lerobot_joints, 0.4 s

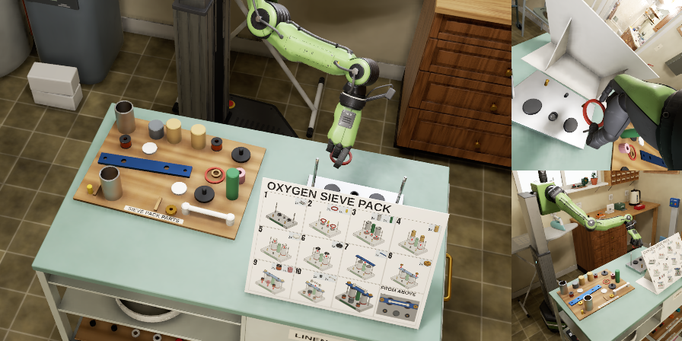R joints 27 42 62 -87 70, 474 -606 173, -9 0 -100, -1 -100 0, 31, tips 15 15 109, 16 78 108, 6 45 63, -10 43 56. Torso joints 876. Base. Camera 558 -1767 1500, -16 61 -78, 95 30 4
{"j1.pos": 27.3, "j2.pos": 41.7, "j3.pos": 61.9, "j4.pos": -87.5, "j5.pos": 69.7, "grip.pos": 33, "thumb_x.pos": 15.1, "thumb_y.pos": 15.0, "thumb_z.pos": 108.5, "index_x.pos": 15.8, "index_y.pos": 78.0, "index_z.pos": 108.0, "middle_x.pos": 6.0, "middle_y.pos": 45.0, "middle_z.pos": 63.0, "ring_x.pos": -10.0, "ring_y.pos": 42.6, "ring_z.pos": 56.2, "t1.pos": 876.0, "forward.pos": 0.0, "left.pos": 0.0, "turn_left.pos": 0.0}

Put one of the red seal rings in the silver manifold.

{"j1.pos": 27.1, "j2.pos": 41.8, "j3.pos": 61.9, "j4.pos": -87.3, "j5.pos": 69.7, "grip.pos": 17, "thumb_x.pos": 15.3, "thumb_y.pos": 20.9, "thumb_z.pos": 107.6, "index_x.pos": 17.0, "index_y.pos": 72.6, "index_z.pos": 107.2, "middle_x.pos": 6.0, "middle_y.pos": 45.0, "middle_z.pos": 63.0, "ring_x.pos": -9.9, "ring_y.pos": 42.6, "ring_z.pos": 56.2, "t1.pos": 850.4, "forward.pos": 0.0, "left.pos": 0.0, "turn_left.pos": 0.0}
